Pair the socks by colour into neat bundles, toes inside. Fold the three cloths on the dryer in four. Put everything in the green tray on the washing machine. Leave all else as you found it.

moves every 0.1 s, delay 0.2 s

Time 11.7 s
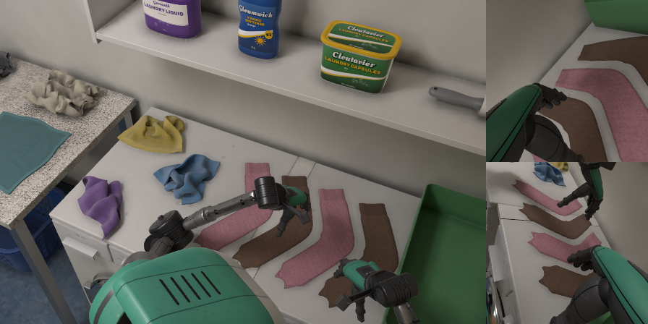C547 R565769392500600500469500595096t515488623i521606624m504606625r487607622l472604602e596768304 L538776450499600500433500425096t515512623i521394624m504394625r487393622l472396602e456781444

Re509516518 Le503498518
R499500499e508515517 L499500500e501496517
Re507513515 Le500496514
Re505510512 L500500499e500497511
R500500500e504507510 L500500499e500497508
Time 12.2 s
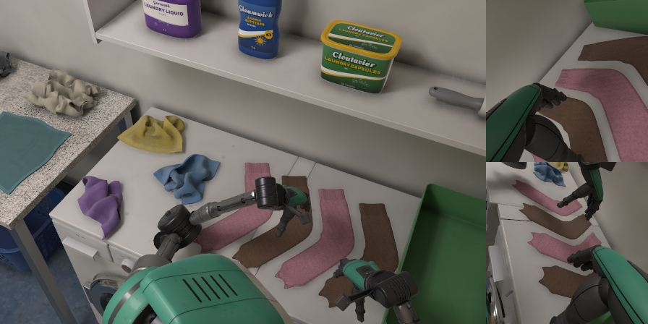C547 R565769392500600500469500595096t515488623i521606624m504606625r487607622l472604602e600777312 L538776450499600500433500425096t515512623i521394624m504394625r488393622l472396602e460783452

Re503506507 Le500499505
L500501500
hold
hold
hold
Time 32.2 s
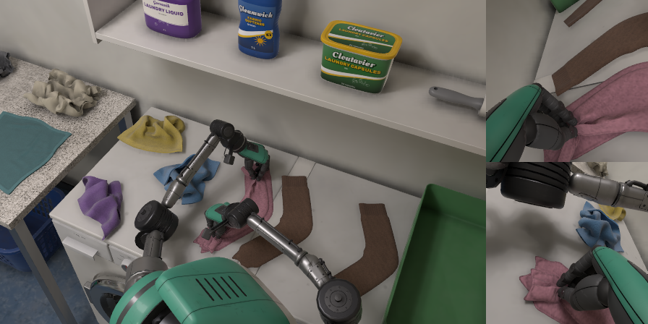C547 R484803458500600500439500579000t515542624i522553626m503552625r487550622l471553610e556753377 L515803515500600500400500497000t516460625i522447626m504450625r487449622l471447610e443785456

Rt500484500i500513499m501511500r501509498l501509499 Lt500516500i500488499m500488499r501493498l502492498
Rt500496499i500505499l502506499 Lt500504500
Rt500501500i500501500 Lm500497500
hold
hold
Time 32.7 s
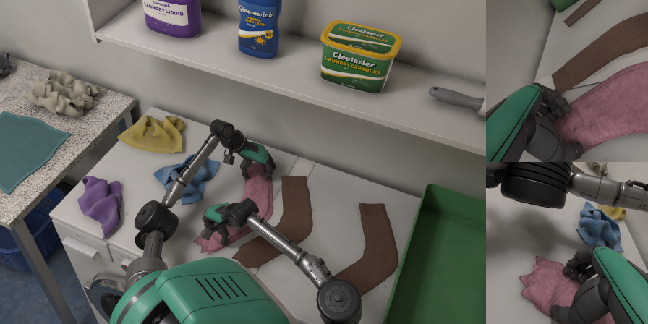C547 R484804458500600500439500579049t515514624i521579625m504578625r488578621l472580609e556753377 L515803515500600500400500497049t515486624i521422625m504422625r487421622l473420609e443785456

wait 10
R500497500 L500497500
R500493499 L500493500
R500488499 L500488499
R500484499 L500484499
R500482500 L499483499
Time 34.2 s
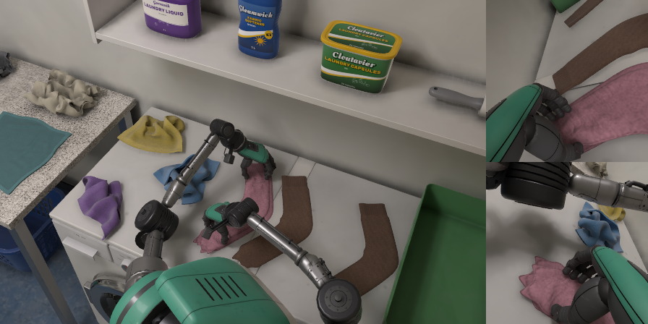C547 R484802458500600500439500579048t515515624i521578626m504579625r488579621l473581609e556753377 L515802515500600500400500497048t515485625i521421625m504422625r487421622l473419609e444784456

R500482500 L499483500
R500486499 L500486500
R500490499 L501490500
R500495500 L500495500
hold
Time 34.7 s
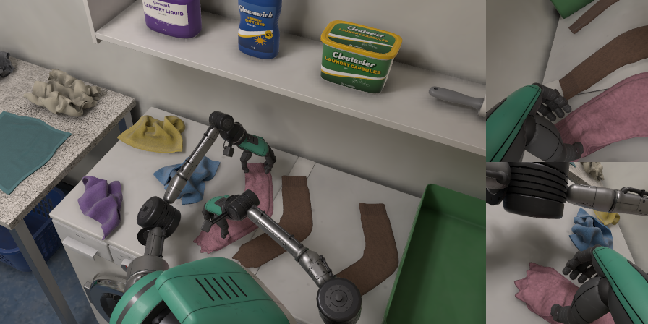C547 R484795458500600500439500579048t515515624i521578626m504579625r488579621l473581609e555750376 L515794515500600500400500497048t515485625i521421625m504422625r487421622l473419609e445781457

hold
hold
L500499499
R502499498 L499499498t500494500i500505500m500505500r500505500l500505500
R506499496 L498499496
R513498493 L496498494
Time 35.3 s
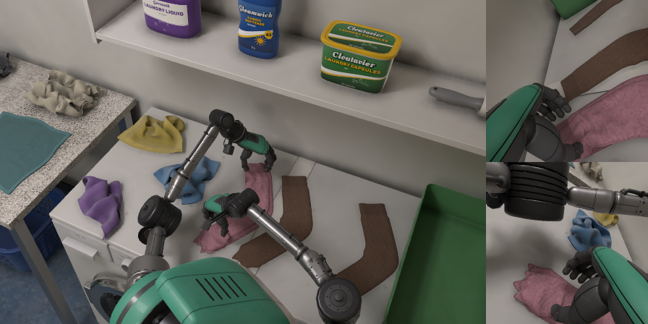C547 R484793458500600500439500579048t515515624i521578626m504579625r488579621l473581609e555750376 L515793515500600500400500497048t515485625i521421625m504422625r487421622l473419609e446780457

R519497491 L495497490500499500500t500491499i500504500m500502500
R524496488e523496487 L493497487500498500500t500499500i500501500m500501500
R528497486e526496484 L490496485e479504497
R531497484500500500500e528497482 L489497483500498500500
R532497484 L489496482500498500500t500502500m500499500
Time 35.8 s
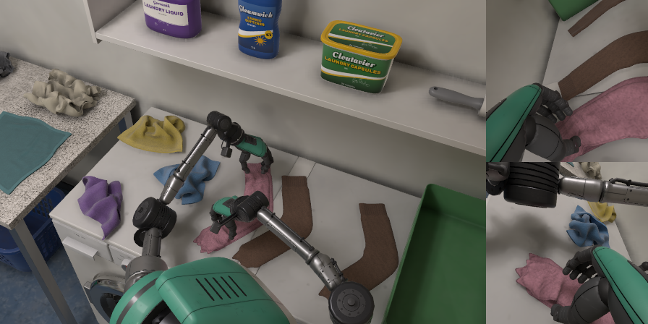C547 R491793455500600500439500579048t515515624i521578626m504579625r488579621l473581609e562749373 L513792511500600500400500496033t515476624i521428625m504427625r487426622l473424609e441782457

R532498484 L490498481500498500500
R532497485 L489497481500498500500
R531498484 L489498481500497500500
R531498484e522500478 L488498480500497500500
R531498484 L488499480500497500500
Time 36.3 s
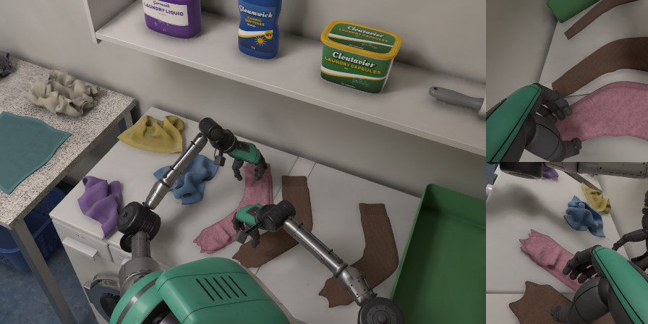C547 R507791447500600500439499579048t515515624i521578626m504579625r488579621l473581609e576749363 L508791503500600501400500492037t515479625i521427625m504427625r487426622l473424609e430784454

R532498484 L488499479499498500500
R532500484 L488499479499498500500
R532500484 L488499479499497500500
R531499484500500500500 L487500479500497501500
R532499483e516504475 L487500477500497501500
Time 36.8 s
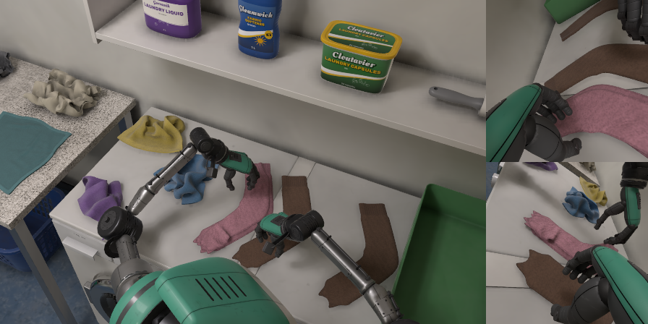C547 R523791439500600500439500579048t515515624i521578626m504579625r488579621l473581609e587751352 L502791493500600501401501487037t515479625i521427625m504427625r487426622l473424609e418784450

R533500483e515504474 L486500476500497500500
R535500483e514506474 L486501474499496500500
R535501482e513507473 L485500473499496500500
R535501482 L485502472499496500500e466445466
R535502482 L485503472500496500500
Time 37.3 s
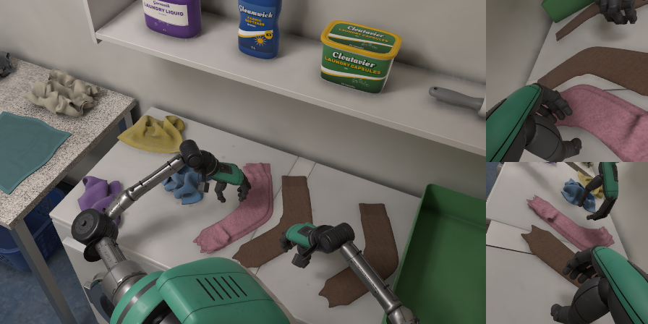C547 R542791430499600501439499579048t515515624i521578626m504579625r488579621l473581609e597755336 L494791480500600501402500480037t515479625i521427625m504427625r487426622l473424609e399770439

R534502483 L485503473500496500500
R533502484 L485503474500496500500
R530502485 L485504474499496500500
R527503486 L486505475499496500500
R524503487e503502483 L487506477499497500500
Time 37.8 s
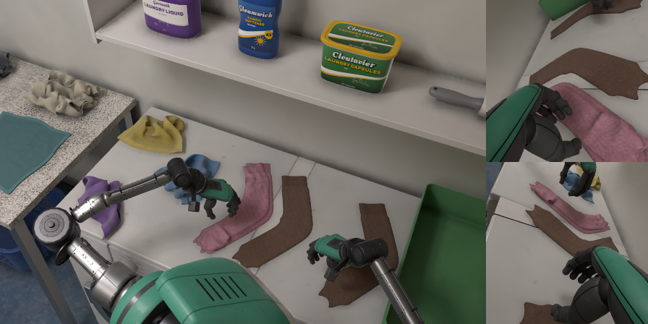C547 R557792422499600501439499579048t515515624i521578626m504579625r488579621l473581609e600759326 L487792467500600501403500474037t515479625i521427625m504427625r487426622l473424609e389752424

R520505490 L488509480500497500500
R516506492 L490515484
R511507494 L493518488500499500500
R507505496 L495516492
R504503498 L497510495500499500500
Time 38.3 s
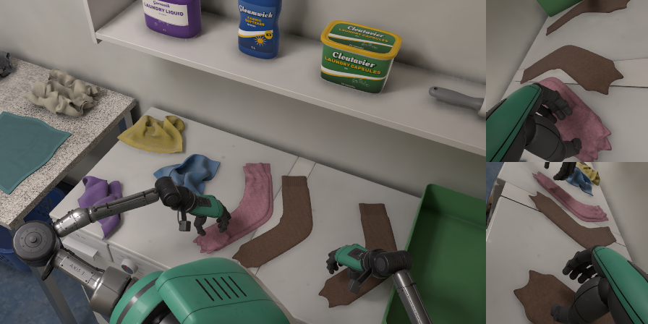C547 R569794416499600500439499579048t515515624i521578626m504579625r488579621l473581609e602762318 L481798456500600501405500469037t515479625i521427625m504427625r487426622l473424609e383745409

hold
L500501499
R500500500
L500500500
L500500500
L500503500
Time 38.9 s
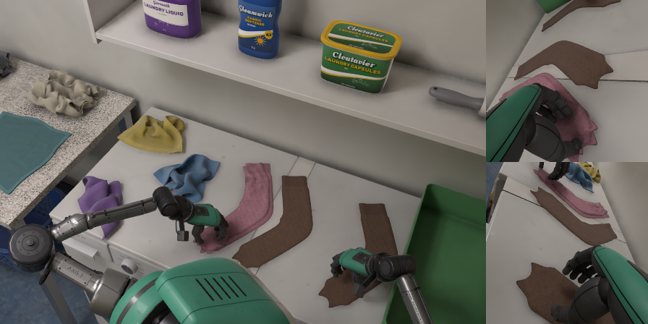C547 R571796416499600500439499579048t515515624i521578626m504579625r488579621l473581609e602762317 L480801454500600501405500468037t515479625i521427625m504427625r487426622l473424609e383744407

L500507500
L500509500
L500508499
L500505499
L499504499
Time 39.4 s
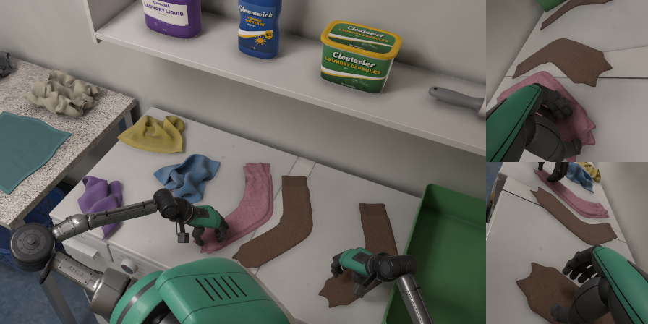C547 R571796416499600500439499579048t515515624i521578626m504579625r488579621l473581609e602762317 L480804454500600501405500468037t515479625i521427625m504427625r487426622l473424609e383744407

L499503500
hold
Lm499500501
L499502500i500499501
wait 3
Lt500498500i500502500m500502500r500502500l500502500
L500502500t500495500i500506500m500505500r500505500l500506500
L501502501t500495500m500505500r500505500
L502502501t500495500i500506500m500505500r500505500l500505500
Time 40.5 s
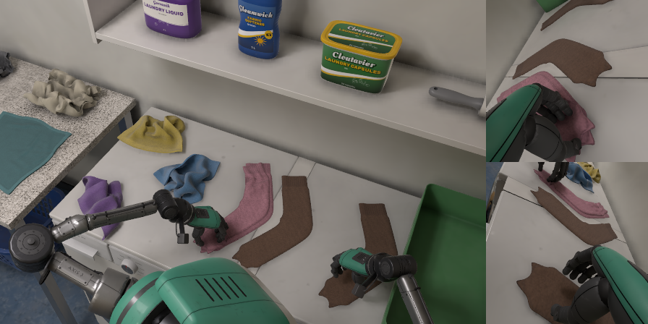C547 R571796415499600500439499579048t515515624i521578626m504579625r488579621l473581609e602762317 L480804454501600501405501468036t515479624i521428626m504427625r487426622l473425609e383744407

L502502501t500495500i500506500m500505500r500505500l500505500
L502503501i500506500m500505500r500505500l500505500
L502502501t500495500i500507500m500505500r500505500l500505500
L501502501t500495500i500507500m500505500r500505500l500504500
L501503502t500495500i500507499m500505500r500505500l500504500
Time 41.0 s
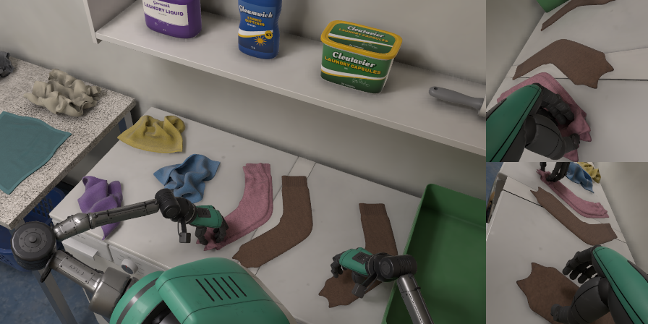C547 R571796415499600500439499579048t515515624i521578626m504579625r488579621l473581609e602762317 L481804455501600501405501468021t515472625i521436626m504435625r487435622l472434609e384744409

L502502502t500495500i500508499m500505500r500505500l500504500
L502502501t500494499i500507499m500505500r500505500l500504500
L502502501t500493500i500506500m500505500r500505500l500504500
L502502501t500493499i500506499m500505500r500505500l500504500
L502503502t501497499i500507498m500506500r500505500l500504500
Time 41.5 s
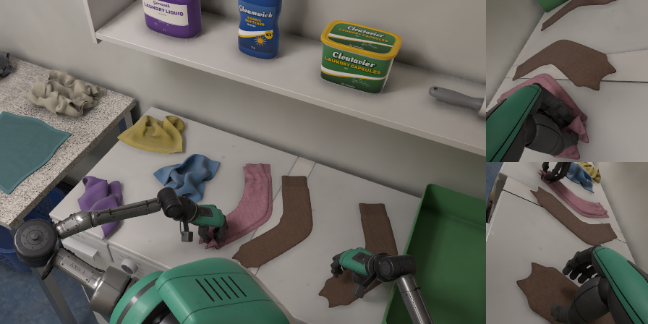C547 R571796415499600500439499579048t515515624i521578626m504579625r488579621l473581609e602762317 L482804455500600501405501468008t515467625i521445626m504443625r487443622l472440609e384745411

L502502502m500506500r500505500l500505500
L502502501m500506500r500506500l500505500
Lt502484496i499506498m501503498l501505500
Lt503469488i498513494m501505495
Lt506457479i498520490m501509494
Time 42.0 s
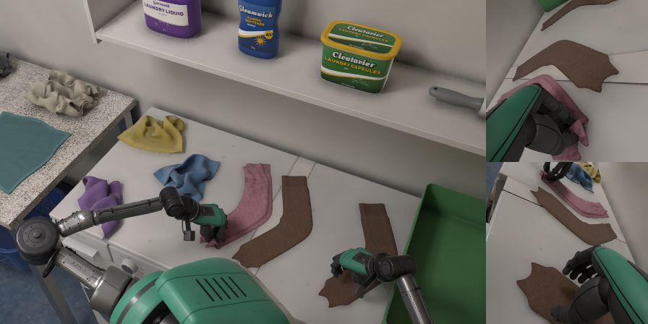C547 R571796415499600500439499579048t515515624i521578626m504579625r488579621l473581609e602762317 L484804456500600501405500468003t514469625i521450625m504450626r487451622l472447609e385745413

Lt506458478i499522489l500501500
hold
Lm501511494
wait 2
L500499500
L501497501
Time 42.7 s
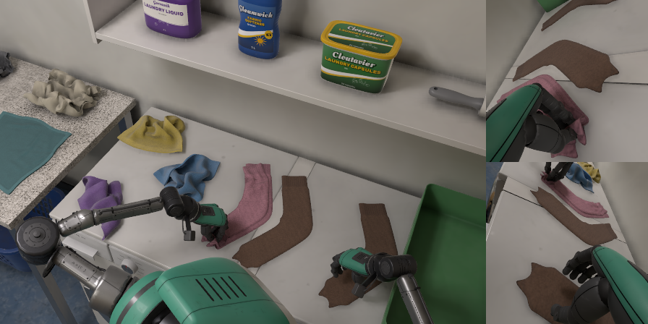C547 R571796415499600500439499579048t515515624i521578626m504579625r488579621l473581609e602762317 L484804456500600501405501468000t514464625i521449626m505449625r487453622l472451609e385745413

L502493502499499500500
L503489503499497500500
L504486505499496500500i498524488
L505485506500495501500
L507485506500494500500
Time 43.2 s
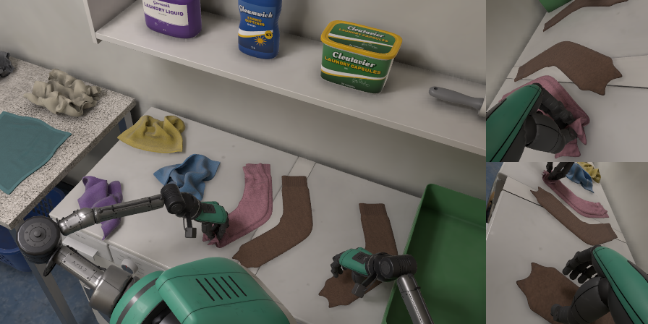C547 R571796416499600500439499579048t515515624i521578626m504579625r488579621l473581609e602762317 L484801457500600500406500466000t514463624i521448626m505449625r487453622l472451609e385745414

L508486507500493500500
L508489508500493500500
L508491507500493500500
L507493506500494500500
L505495504500496500500
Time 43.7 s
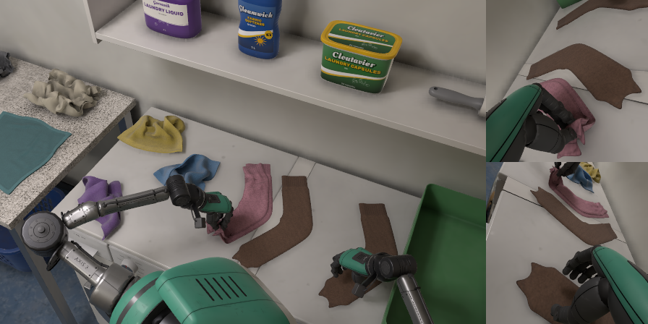C547 R571796415499600500439499579048t515515624i521578626m504579625r488579621l473581609e602762317 L488795460500600500410499457000t514463624i521448626m505449625r487453622l472451609e388745418

L503498502500498500500
hold
hold
hold
L502497502500498500500
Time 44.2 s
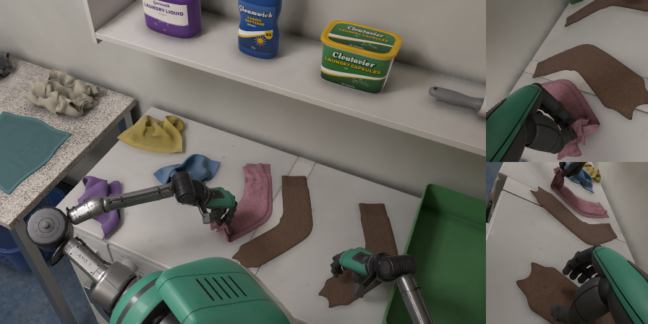C547 R571796416499600500439499579048t515515624i521578626m504579625r488579621l473581609e602762317 L490793462500600499413499451000t514463624i521448626m505449625r487453622l472451609e389745421

L504495504500495500500
L507492508500493500500
L510491510500491499500
L513491513500489499500
L515492515501487500500
L515494517501487500500
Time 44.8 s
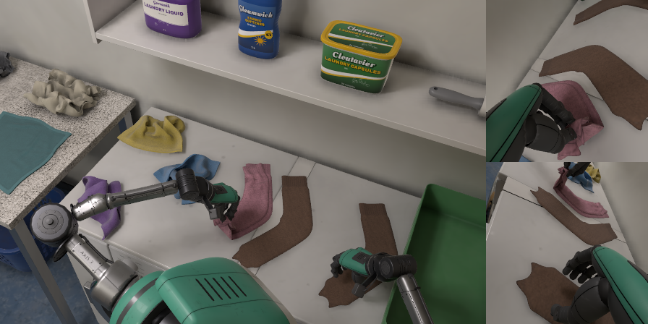C547 R571796416499600500439499579048t515515624i521578626m504579625r488579621l473581609e602762317 L493790465500600499418500443000t514463624i521448626m505449625r487453622l472451609e392745425

L515496517500486500500
L515500517500486500500
L515503517500487500500
L515506518501487500500
L515508518500487499500
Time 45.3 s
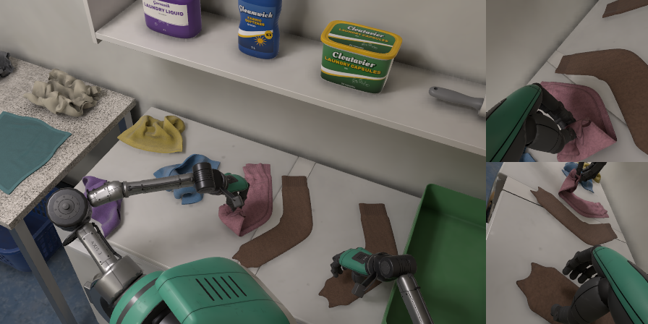C547 R571796416499600500439500579048t515515624i521578626m504579625r488579621l473581609e602762317 L501788474500600500435500424000t513463624i521449626m505448626r487453622l472451609e404734431

L513510517500487499500
L512511516500488499500
L511513515501489500500
L510514514501490500500
L508515512500492500500
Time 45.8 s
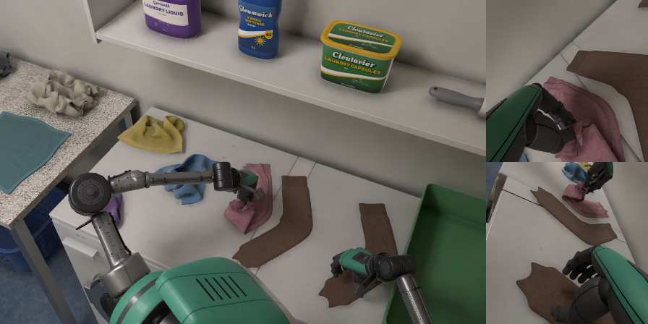C547 R571796416499600500439500579048t515515624i521578626m504579625r488579621l473581609e602762317 L507792483500600500452500413000t513463624i521449626m505448626r487453622l472451609e415727433

L506515510500493500500
L504512507500495500500e511502507
L503508504500496499500e505505507
L501504502e501505505
Le500502502
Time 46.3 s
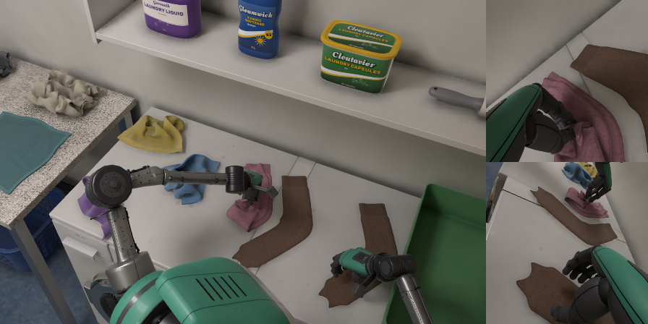C547 R571796416499600500439499579048t515515624i521578626m504579625r488579621l473581609e602762317 L510799488499600500464500407000t513462624i521449626m505448626r487453622l472451609e425724436

hold
hold
hold
hold
L500500500
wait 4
L501500500
L503500501500501501500
L505501502
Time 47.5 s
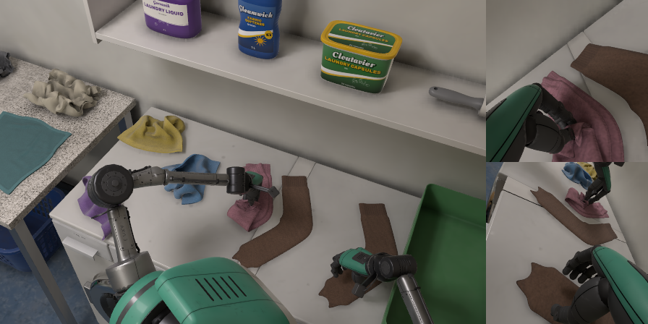C547 R571796416499600500439499579048t515515624i521578626m504579625r488579621l473581609e602762317 L511800489500600500466500406000t512462624i521449626m505448626r487453622l472451609e425726438

L506501503501502500500
L507502503501502500500e504504504
L507501503500502500500e503507506
L506501502500502500500e501508506
L504500502e499507505
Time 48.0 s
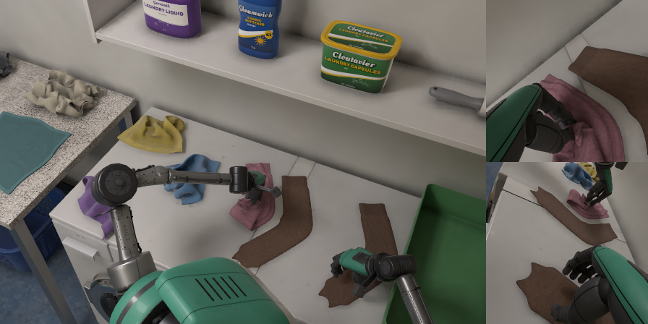C547 R571796416499600500439499579048t515515624i521578626m504579625r488579621l473581609e602762317 L513801490500600501463500407000t512462624i521449626m505448626r487453622l472451609e428726439

hold
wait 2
Lt507462480i498523489
Lt506471487i499515493m500506496r500495500l499495501
Lt504493497i500497499m499493499r500489501l498489501
Lt502512500i499484500m499488499r499481500l499480501
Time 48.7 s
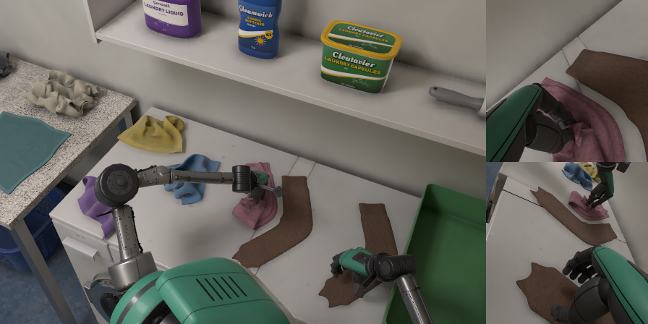C547 R571796415499600500439499579048t515515624i521578626m504579625r488579621l473581609e602762317 L515801491500600501462500408000t512462624i521449626m505448626r487453622l472451609e428728441

Lt502516501i498484500m500484500r500485500l500485500
Lt502518501i498483499m500487500r501492499l501492499
Lt500508500i499492499m500494500r501494500l502494499
Lt500502500i499498500
Lt500499500
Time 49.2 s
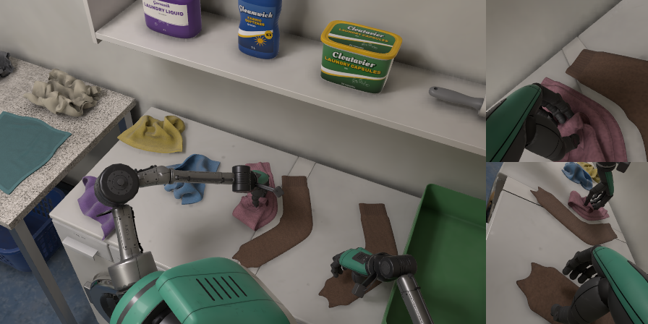C547 R571796416499600500439499579048t515515624i521578626m504579625r488579621l473581609e602762317 L515801491500600501462500408028t515475624i521432625m504431625r487434622l471432610e428728441

Ll500499500
Lt500499500r500499500
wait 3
L500495501
L500489501499499500500
L501483503499498499500
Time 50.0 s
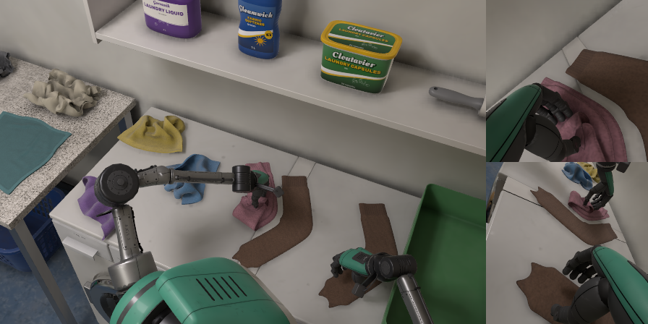C547 R571796416499600500439499579048t515515624i521578626m504579625r488579621l473581609e602762317 L515801491500600501462500408031t515476624i520430625m504430625r488429622l473427609e428728441

L501480505500497499500
L501485509500496500500
L501491513500495500500
L501497519500493500500e510503506
L500499525500491500500e510508510
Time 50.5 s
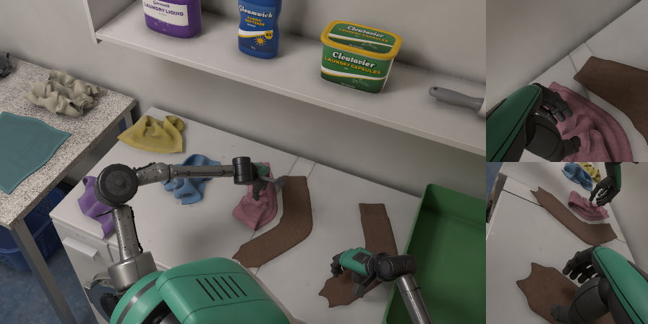C547 R571796415499600500439499579048t515515624i521578626m504579625r488579621l473581609e602762317 L515794493500600500465500406031t515476624i520430625m504430625r488429622l473427609e428727440

L499500530500490500500e513508510
L498500531500490500500e516506508
R500500500 L499500531500490500500e516507508
L500500530500491500500e515511509
L500503528501492500500e515511509
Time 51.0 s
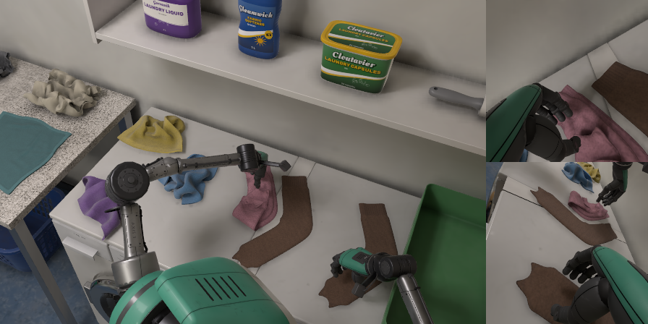C547 R571796416499600500439499579048t515515624i521578626m504579625r488579621l473581609e602762317 L515793506500600499480499402031t515476624i520430625m504430625r488429622l473427609e435730444

L500507525501493500500e514512509
L501509521501495499500e512513510
L501512517500496499500e509513508
L501512513500497500500
L501509509
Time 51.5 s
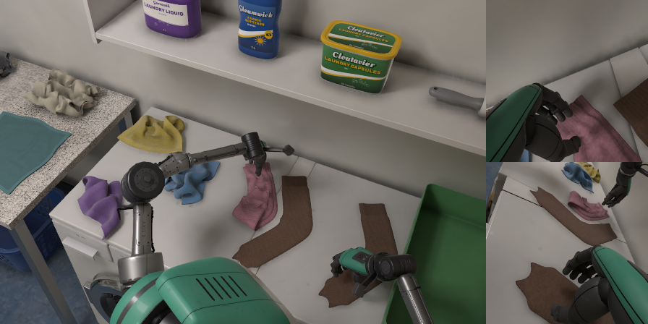C547 R571796416499600500439499579048t515515624i521578626m504579625r488579621l473581609e602762317 L515796519500600500493500400031t515476624i520430625m504430625r488429622l473427609e442735448

L501505504
hold
hold
hold
hold
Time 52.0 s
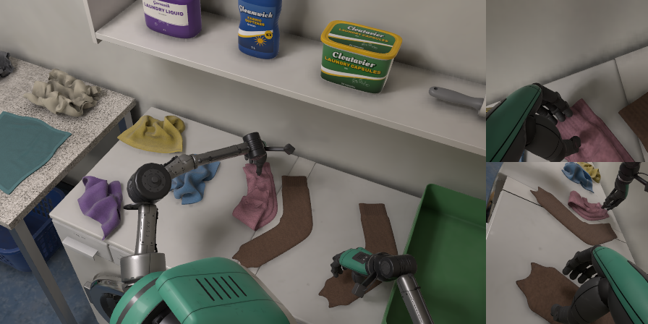C547 R571796416499600500439499579048t515515624i521578626m504579625r488579621l473581609e602762317 L515800523500600500496500400031t515476624i520430625m504430625r488429622l473427609e445738450

L500502500
L500508500
L499513500
L499514499
L500510500
L500506500i501500500
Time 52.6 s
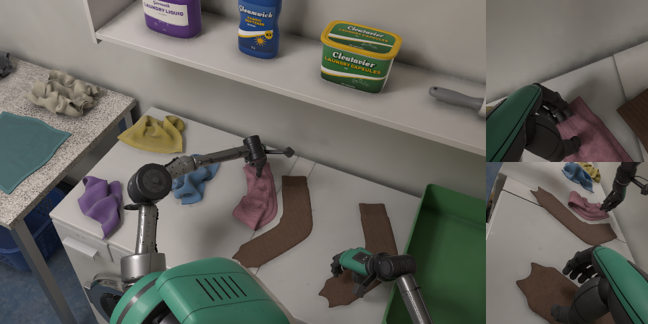C547 R571796416499600500439499579048t515515624i521578626m504579625r488579621l473581609e602762317 L515803524500600500496500400031t515476624i520430625m504430625r488429622l473427609e445739450

hold
L500504500
Lm500500501
hold
hold
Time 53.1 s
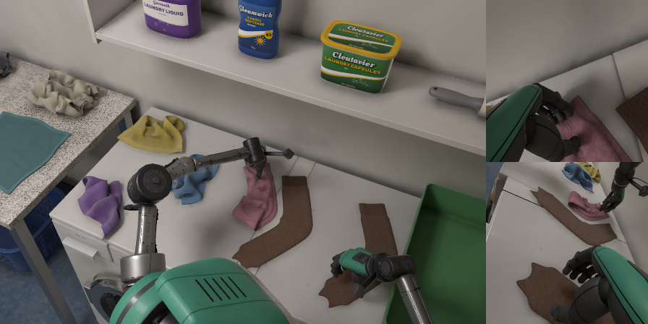C547 R571796415499600500439499579048t515515624i521578626m504579625r488579621l473581609e602762317 L515804524500600500496500400031t515476624i521431625m504430625r488429622l473427609e445739451

L499503500
Li500499500
hold
Lt500500501
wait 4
L500503499t500493499i500504500m500505500r500506500l500505500
L500503498
L499503497i500504500m500505500r500506500l500505500
L499503497t500496500i500504500m500505500r500506500l500505500
L499503496t500497500i500504500m500505500r500506500l500505500
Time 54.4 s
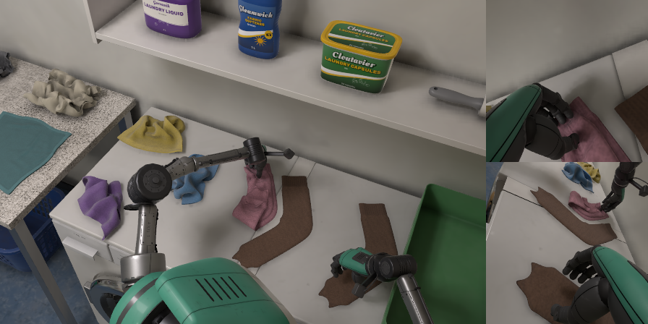C547 R571796415499600500439499579048t515515624i521578626m504579625r488579621l473581609e602762317 L516804523500600500496500400022t515471624i521434625m504434625r488435622l473432609e445739450

L499503496t500497500i500504500m500505500r500506500l500505500
L499503497t500496500i500504500m500505500r500506499l500505500
L499503497i500504500m500505500r500506499l500506500
L499503496t500496500i500504500m500505500r500506500l500506500
L499503496t500496500i500504500m500505500l500506500
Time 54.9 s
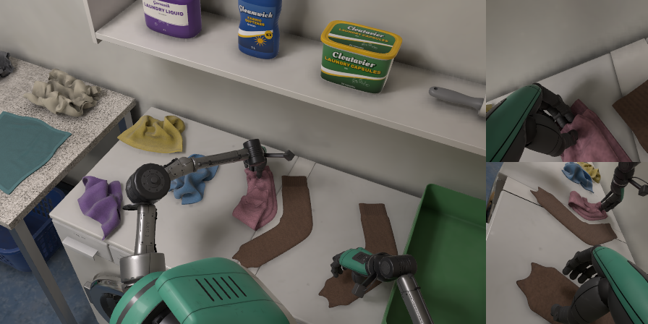C547 R571796416499600500439499579048t515515624i521578626m504579625r488579621l473581609e602762317 L515804522500600500496500400010t515466624i521440625m504441625r488444622l472440609e444739450

L499503496t500496500i500505500m500505500r500505500l500506500
L499504497t500495500i500505500m500506500r500505500l500506500
L499504497t500493500i500506500m500506500
Lt500497499i500507499m500501499
L499504499i500508499l501501500
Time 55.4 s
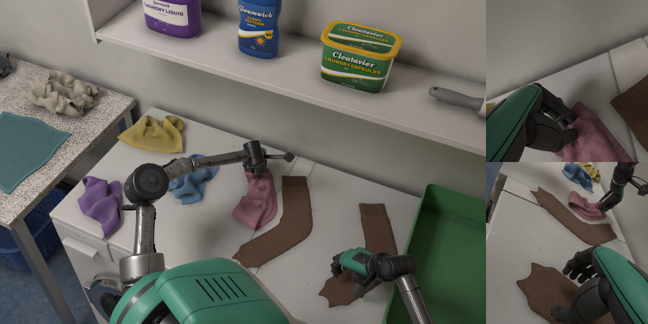C547 R571796415499600500439499579048t515515624i521578626m504579625r488579621l473581609e602762317 L515804520500600500496500400003t515464625i521444626m504447626r488451622l472449610e443738450

Lt500488496m501505498
L499503499t502472490i499513494m501509497
L499503499t504460481i498519491m501512495
Lt505457477i497522488m501512493
Lm501513493
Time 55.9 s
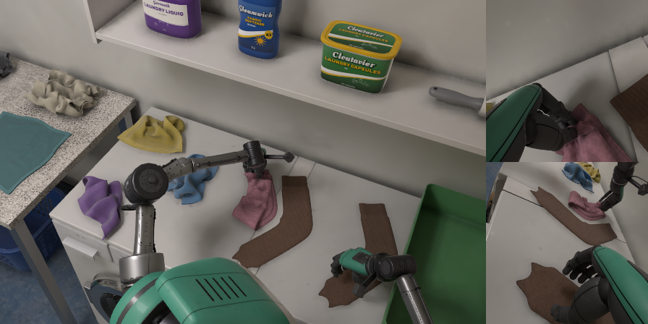C547 R571796415499600500439499579048t515515624i521578626m504579625r488579621l473581609e602762317 L515804520500600500496500400000t515462625i522447626m504448626r488453622l473451610e443738450

hold
hold
L500500498
L500497496
L501492493500502500500
L501487490500503500500
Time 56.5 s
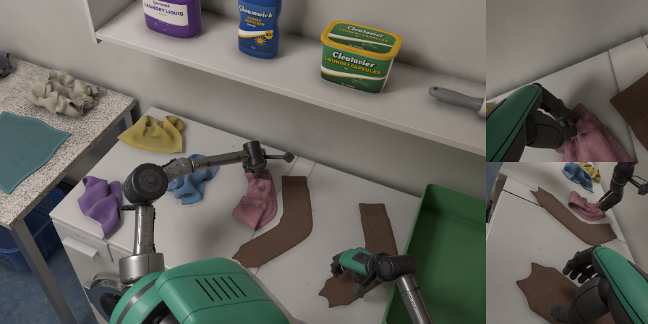C547 R571796416499600500439499579048t515515624i521578626m504579625r488579621l473581609e602762317 L515803519500600500496500400000t516460625i522445626m506447626r488453622l473451610e443738450

L501483487500504500500
L501483485500504500500
L501483483500505500500
L500484482499505500500
L500485480499506500500
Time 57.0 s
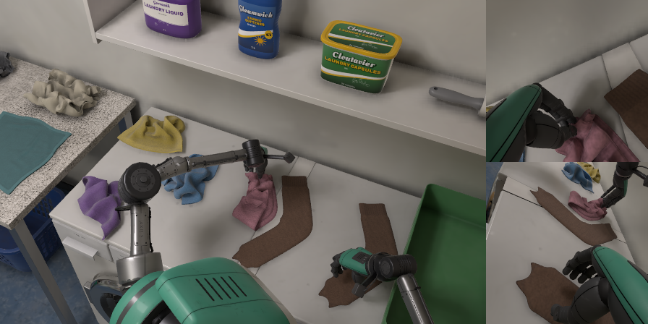C547 R571796416499600500439499579048t515515624i521578626m504579625r488579621l473581609e602762317 L516797514500600500490500401000t516460625i522445626m506447627r488453622l473451610e439735448

L500486479500506500500
L499488479500506500500
L498490478500506500500
L498495478500507500500
L497498478500507501500
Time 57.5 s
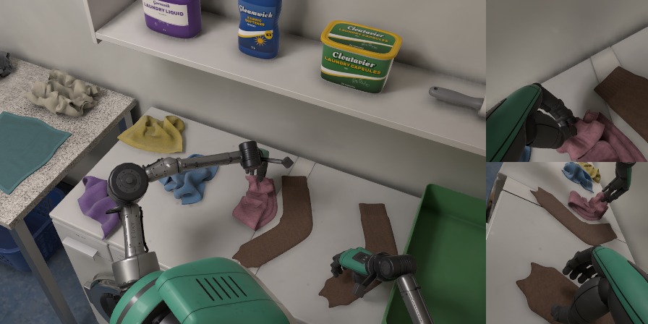C547 R571796416499600500439499579048t515515624i521578626m504579625r488579621l473581609e602762317 L516790503500600500480500402000t516459625i522445627m506447627r488453622l473451610e433733445

L496502478500507501500
L495505477500507500500
L495507477499507500500
L495508478499507500500
L494509479500507500500
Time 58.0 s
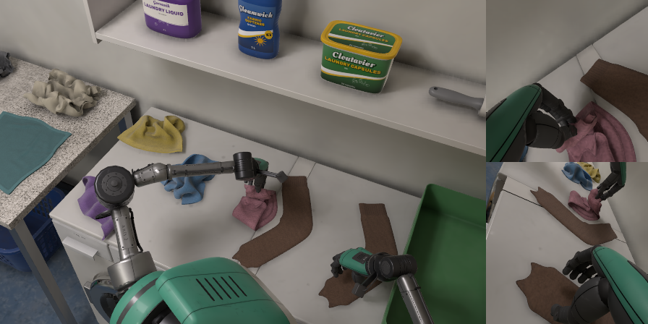C547 R571796416499600500439499579048t515515624i521578626m504579625r488579621l473581609e602762317 L514790492500600500468500405000t516459625i522445627m506447627r488453622l473451610e425734444

L494511481500506500500
L495512484500505500500
L495512487499504500500
L496510490499503500500
L497507493
